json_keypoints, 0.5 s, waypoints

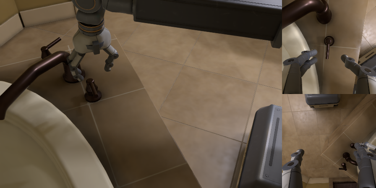R 656 65 878, 0 0 -100, 0 100 0, 126, tips 0 -75 146, 12 74 147, -12 74 147. L 750 316 687, 17 -7 -98, -68 -73 -7, 62, tips 0 40 145, 12 -39 147, -12 -39 147. Camera 362 824 1215, 31 -64 -71, -91 -41 -3
{"right": {"points": [656.6, 65.1, 998.2, 656.4, -8.1, 878.2, 656.5, 138.0, 878.1], "thumb": [0.0, -74.9, 145.6], "index": [11.5, 73.6, 146.7], "middle": [-11.5, 73.6, 146.7]}, "left": {"points": [729.9, 324.2, 805.2, 722.2, 286.5, 684.5, 778.0, 345.7, 689.9], "thumb": [0.0, 40.0, 145.2], "index": [11.5, -38.6, 147.0], "middle": [-11.5, -38.6, 147.0]}}

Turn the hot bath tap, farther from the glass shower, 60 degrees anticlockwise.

{"right": {"points": [656.5, 65.1, 998.2, 656.4, -8.0, 878.2, 656.5, 138.1, 878.1]}, "left": {"points": [730.0, 332.7, 772.0, 729.2, 301.8, 651.9, 772.4, 347.3, 656.3], "thumb": [0.0, 29.9, 145.9], "index": [11.5, -28.9, 147.0], "middle": [-11.5, -28.9, 147.0]}}
